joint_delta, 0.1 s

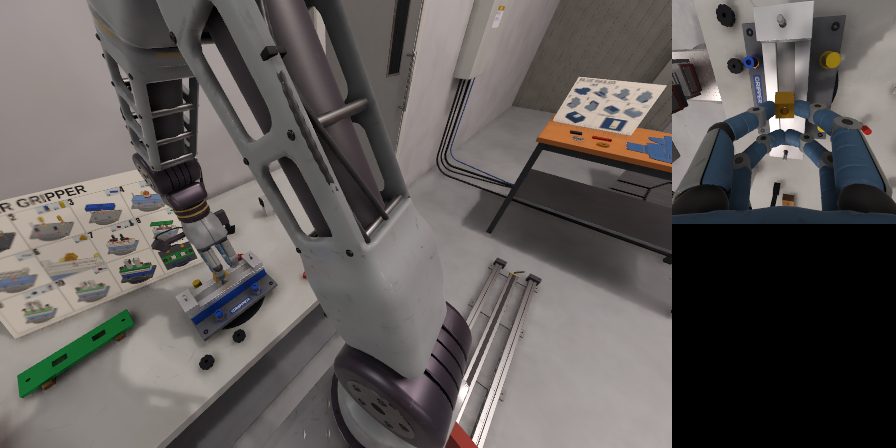R joints -7 23 119 1 47 6, 692 59 118, -16 0 -99, 99 0 -16, 15, tips 18 -15 146, 18 17 146, -18 7 143, -18 -5 143. Torso joints 435. Base. Camera 258 129 564, 51 -54 -66, -73 -69 0

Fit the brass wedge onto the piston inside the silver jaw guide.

R499502502498494503485t500513494i500480491m500488494r500512493 B500500500
